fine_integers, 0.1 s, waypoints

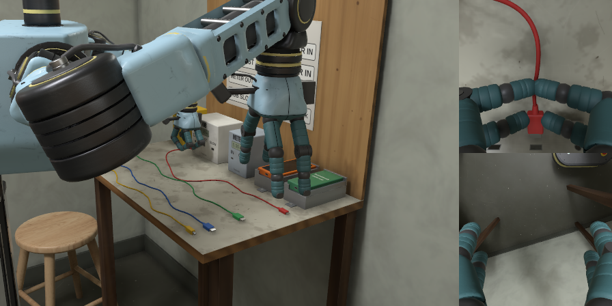R 353 -352 283, 0 0 -100, 0 100 0, 112, tips 19 -66 131, 19 66 131, -19 66 131, -19 -66 131. L 413 487 32, -4 -2 -100, -31 95 -1, 0, tips 19 5 108, 19 -6 108, -19 -13 107, -19 13 107. Base. Camera 102 -947 520, 29 90 -32, 96 -29 2
35290,-35203,28342,-1,-31401,-4,11170,1858,-6585,13116,1857,6570,13121,-1857,6570,13121,-1857,-6569,13122,41292,48680,3163,4929,-30631,230,0,1857,499,10819,1857,-644,10824,-1857,-1328,10707,-1857,1340,10671,0,0,0

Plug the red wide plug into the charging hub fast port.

35311,-35215,28324,-9,-31406,-5,11170,1858,-6583,13116,1857,6567,13123,-1857,6567,13122,-1857,-6567,13122,42431,49052,3015,4753,-30542,289,0,1857,-549,9917,1857,1035,9314,-1857,157,9526,-1857,-159,9509,-19,26,1
